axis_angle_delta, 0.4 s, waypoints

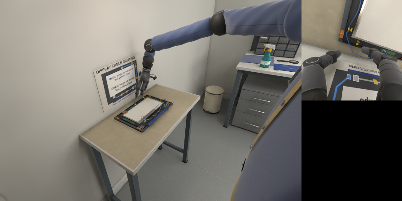R 990 -388 890, 23 9 -97, -40 92 0, 78, tips 0 -43 177, 15 36 178, -15 79 178. Base. Camera 164 329 1468, 61 -59 -52, -72 -70 -5

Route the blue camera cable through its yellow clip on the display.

position: 1.0 3.6 -0.8; gripper: 7.9; thumb: 0.0 0.0 0.0; index: 0.0 0.0 0.0; middle: 0.0 0.0 0.0
base: 0.0 0.0 0.0
